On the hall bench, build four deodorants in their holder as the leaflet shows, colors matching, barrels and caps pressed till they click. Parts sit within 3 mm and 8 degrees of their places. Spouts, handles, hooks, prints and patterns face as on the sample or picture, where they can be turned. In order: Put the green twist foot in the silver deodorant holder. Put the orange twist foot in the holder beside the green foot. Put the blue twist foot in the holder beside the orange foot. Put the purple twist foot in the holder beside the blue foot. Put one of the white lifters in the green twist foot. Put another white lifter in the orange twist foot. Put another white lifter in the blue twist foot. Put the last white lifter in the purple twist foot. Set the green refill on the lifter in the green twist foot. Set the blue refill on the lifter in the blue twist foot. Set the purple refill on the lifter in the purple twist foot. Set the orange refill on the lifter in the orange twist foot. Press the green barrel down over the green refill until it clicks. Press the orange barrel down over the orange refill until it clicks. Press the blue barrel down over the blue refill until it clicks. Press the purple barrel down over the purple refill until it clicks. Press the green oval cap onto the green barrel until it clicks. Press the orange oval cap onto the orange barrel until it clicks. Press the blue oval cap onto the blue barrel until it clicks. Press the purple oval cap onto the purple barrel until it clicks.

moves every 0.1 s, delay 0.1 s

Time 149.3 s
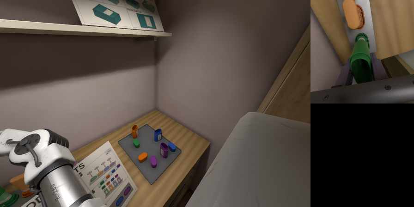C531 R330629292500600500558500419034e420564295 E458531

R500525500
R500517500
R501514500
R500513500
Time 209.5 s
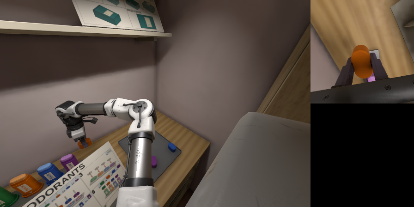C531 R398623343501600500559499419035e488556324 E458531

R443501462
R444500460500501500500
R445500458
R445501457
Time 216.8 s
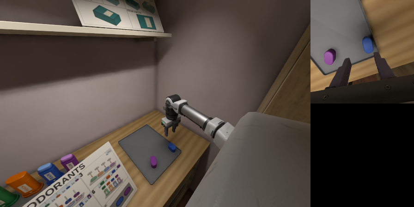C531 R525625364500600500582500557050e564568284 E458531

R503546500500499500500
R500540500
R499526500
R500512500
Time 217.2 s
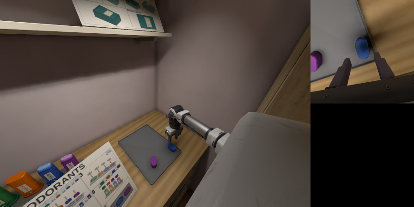C531 R529642364500600500581500559050e566576282 E458531

hold
R500500500
hold
R500507500
R500520501
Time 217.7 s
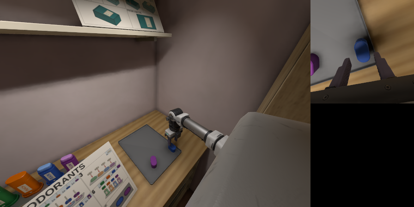C531 R529645364500600500581500559050e566578283 E458531

R500527501
R500526500
R500518500
R500508500500499500500e499508501
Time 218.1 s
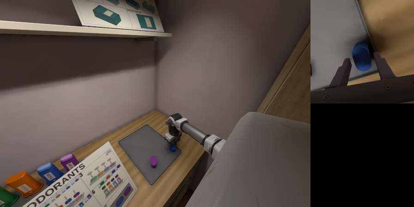C531 R529655364500600500581500559050e566582283 E458531

hold
hold
hold
R500500500500500500475
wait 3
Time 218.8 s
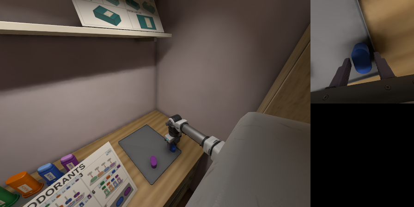C531 R529656364500600500581500559050e566584283 E458531

hold
hold
R500493500
R499480500
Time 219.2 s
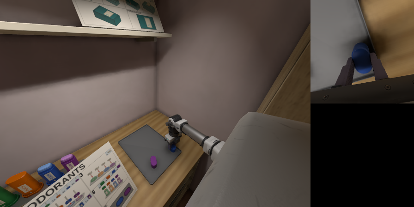C531 R529656364500600500581500559035e566584283 E458531

R498462500500498500500
R497446500500494500500
R492438501500491500500
R485437502500489500500
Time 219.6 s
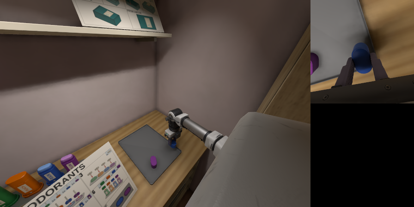C531 R528642364500600500578500562035e566577283 E458531

R475449503499489500500
R465468504499489500500
R454486505500489500500
R443495505500487500500
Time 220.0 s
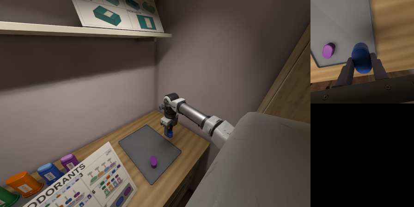C531 R518621365500600500568500574035e562566287 E458531

R435500503500485500500
R431501502500483500500
R431501500500482501500
R432500497500482501500
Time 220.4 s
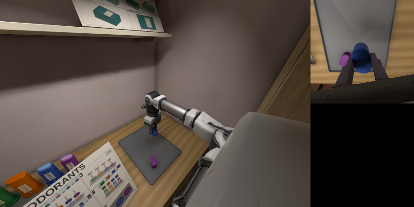C531 R493620367501600500551500586035e552565299 E458531

R433500494500482500500
R433500492500482500500
R433501489500481500500
R433501487500481501500
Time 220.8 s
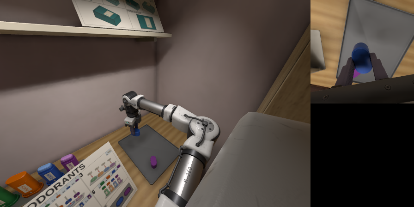C531 R465620365501600500526500597035e537565312 E458531

R434500484500481501500
R435500481500482500500e455505520
R436500478500482500500e454504517
R436500476500482500500
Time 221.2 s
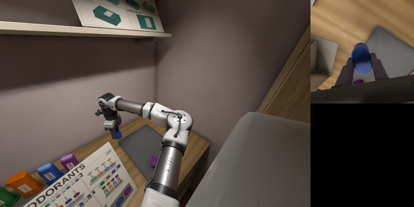C531 R437620358501600500499500600035e519566321 E458531

R438500474500482501500
R439500471500483501500
R440500469500484501500
R440500467500485500500
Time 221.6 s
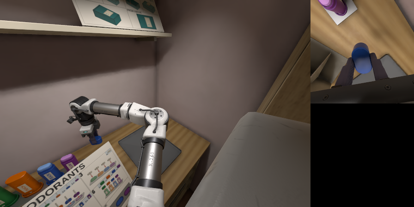C531 R411620348500600500474500596035e498566326 E458531

R442500465500486500500
R444501462500486500500
R446501461500488501500
R447502460500489501500
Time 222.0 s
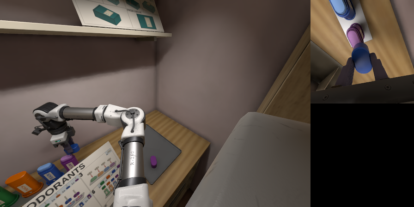C531 R387620333501600500454501589035e476566326 E458531

R454502464500492501500
R464502471501495500500
R478501482500497500500
R491500492
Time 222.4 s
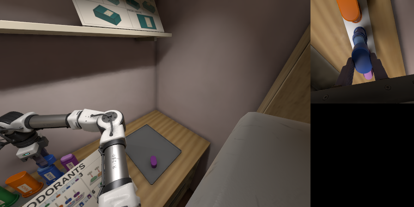C531 R368621319501600500443500582035e457566322 E458531

R499500499500500501500
hold
hold
R500503501500502500500
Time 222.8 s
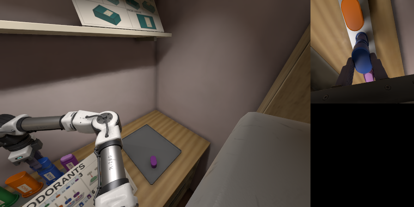C531 R365621316500600500442500582035e455567321 E458531

R500507501500503500500
R501510501
R501511500500501500500
R500511500
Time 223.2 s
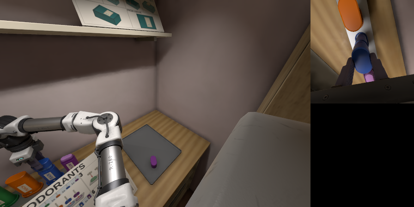C531 R365623317500600500445500583035e455568321 E458531

R500511500
R500510500
R500510500
R500510500
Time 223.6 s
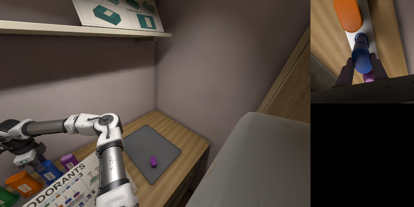C531 R366628317500600500445500583035e455570322 E458531

R500513500
R500517500
R500521500
R500524500
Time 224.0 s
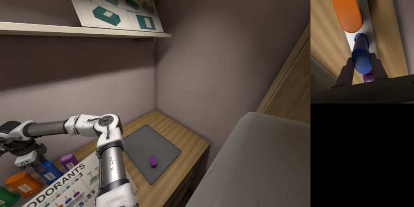C531 R365629317499600501445499584035e454571322 E458531

R500526501
R500527501
R498503502500500500500
hold
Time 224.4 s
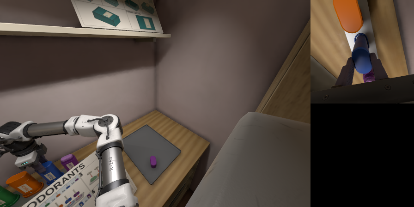C531 R364629317499600501445499583035e454571322 E458531

R498504501
hold
hold
R499502502500500500500
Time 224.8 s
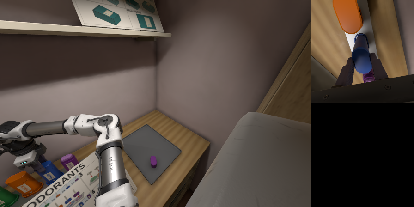C531 R365629317500600501445499583035e454570322 E458531

R500500502499500500500
R500499502
hold
hold
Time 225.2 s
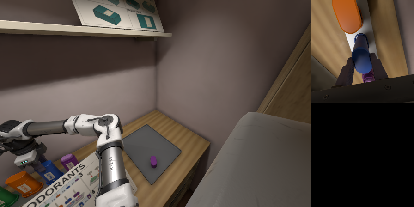C531 R365629317500600499445500583035e455570322 E458531

R500500500501501500515
hold
R500500501501500500500
hold
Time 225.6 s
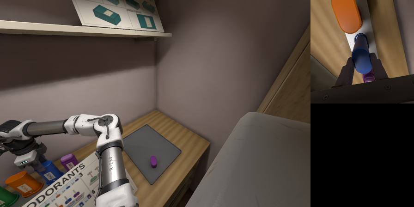C531 R365629317500600500445500584040e455570322 E458531

R500500500
hold
R500498500
R501488501
R505479505500499500500
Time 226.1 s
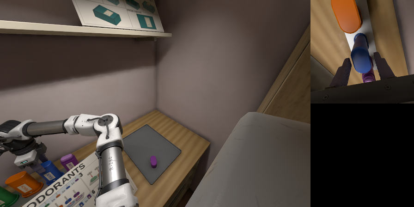C531 R365628317500600500445500584050e455570321 E458531

R517479517500497500500
R530485531500494500500
R541492542500490500500
R548497546500488500500
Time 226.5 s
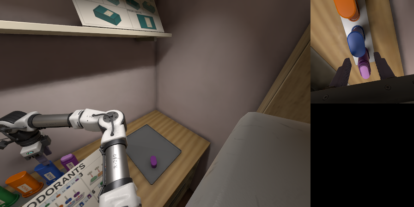C531 R372621324500600500442500581050e462566323 E458531

R553500546500486500500
R555501543500484499500
R558501538500483499500
R560500533500482500500
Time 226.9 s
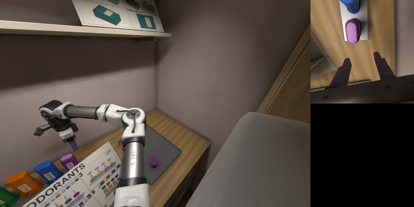C531 R393620342500600500427500568050e481567327 E458531

R563500528500482500500
R565500523500481499500
R567501517500481499500
R568500511500481500500
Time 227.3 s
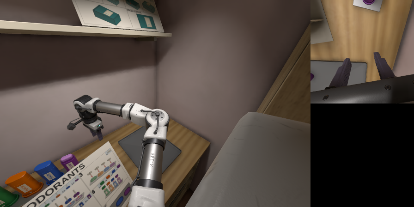C531 R419620354500600500411500546050e504568326 E458531

R569500504500481500500
R569500498500481499500
R568500491500481499500e555508472
R568500486499482499500
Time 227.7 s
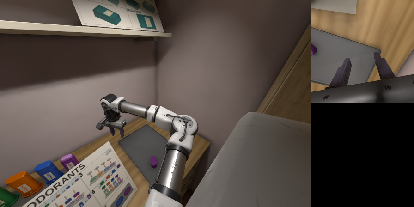C531 R448620357499600501402499520050e529570318 E458531

R567501481499483499500
R565500477500484499500
R563501473500486500500
R560503472499488500500
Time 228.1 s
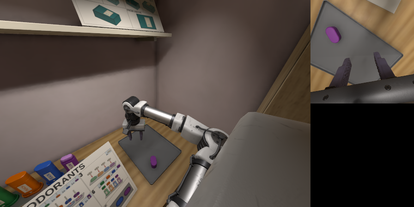C531 R475620349500600501400500495050e551573302 E458531

R548511476499491500500
R533522483499494499500
R516540491500497499500
R505552497
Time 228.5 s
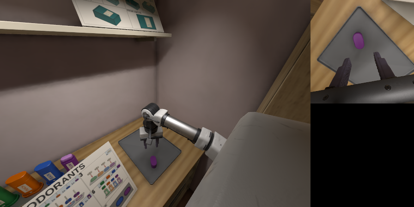C531 R496625339500600500402500482050e565578284 E458531

R500549500
R500537500
R500520500500500500500
R500507500
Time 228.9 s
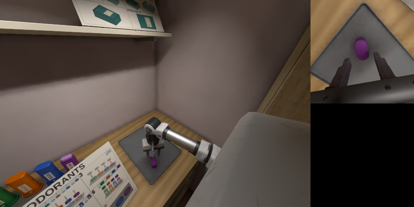C531 R497644338500600500402500481050e567587282 E458531

R500501500
hold
R500501500
R500509500
R501518500500499500500e499513499
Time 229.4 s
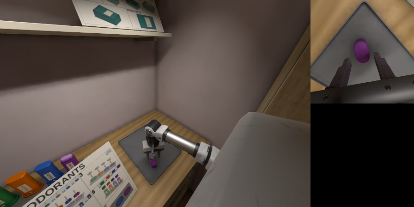C531 R497646338500600500402500481050e567588282 E458531

R501525500
R501527499
R500522499
R500516500
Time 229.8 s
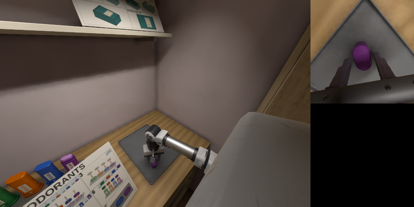C531 R497655338500600500402500480050e567594281 E458531

R500509500
hold
hold
hold
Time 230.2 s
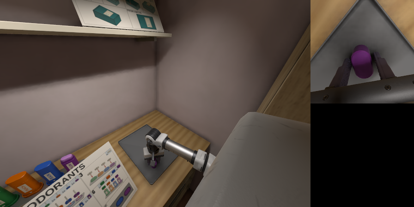C531 R497659338500600500402500480050e566596281 E458531

R500500500500500499475
hold
hold
hold
hold
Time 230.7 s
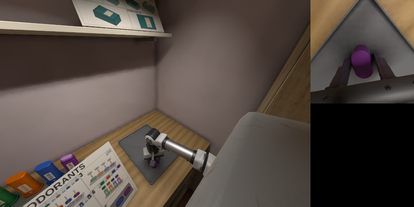C531 R497659338501600500402501480050e566595281 E458531

hold
hold
hold
R500493500
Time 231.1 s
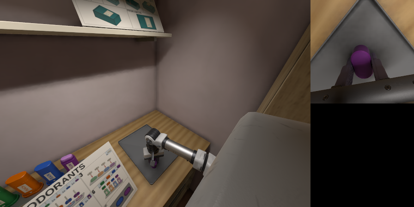C531 R497659338501600500402501480035e566595281 E458531

R500481500
R499464501500503501500
R497449502500506501500e500477504
R493441504499509500500e496474510
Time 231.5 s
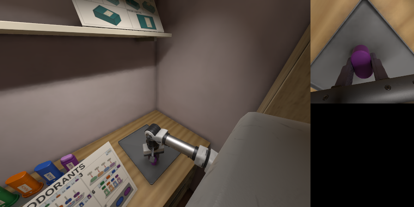C531 R497649338500600500402500483035e567591281 E458531

R488439507499511500500
R481449511500512500500
R473466515500511500500
R463482520500511500500
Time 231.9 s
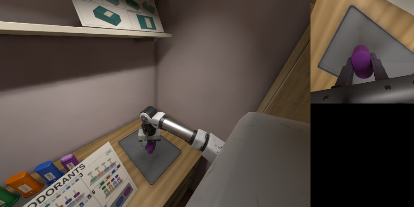C531 R491627342500600500400500498035e564580287 E458531

R453493524500513500500
R445499525500516500500
R440501523500517500500
R438501519501517500500
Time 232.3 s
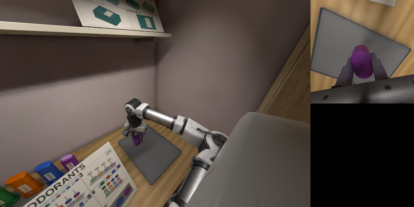C531 R471624351501600499402501518035e550575304 E458531

R436500514501518500500
R436500508501518501500
R435501502501518501500
R435501496501518501500
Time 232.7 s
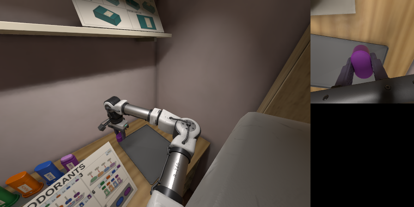C531 R445624357500600499410501543035e528573318 E458531

R436500490500518500500
R438500484500517500500
R439500478500516500500
R441501473501515501500
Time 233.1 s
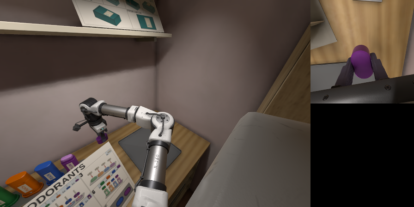C531 R418624352501600499423501564035e506571326 E458531

R443501469501514501500
R446501466500513501500
R449501463500511500500
R457502465500508500500e461502497
